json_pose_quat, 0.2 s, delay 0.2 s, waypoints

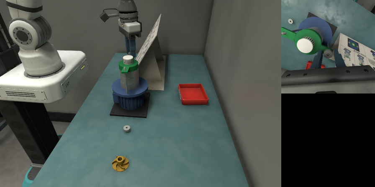R 432 42 214, 0 0 -100, -53 85 0, 31. Base. Camera 581 -628 491, -14 81 -57, 99 15 -3
{"arm": {"position": [0.432, 0.042, 0.214], "rotation": [0.001, -0.276, 0.961, 0.001], "gripper": 0.031}, "base": [0.000, 0.000, 0.000]}

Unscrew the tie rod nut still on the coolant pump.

{"arm": {"position": [0.433, 0.042, 0.215], "rotation": [0.003, -0.279, 0.960, 0.001], "gripper": 0.000}, "base": [0.000, 0.000, 0.001]}
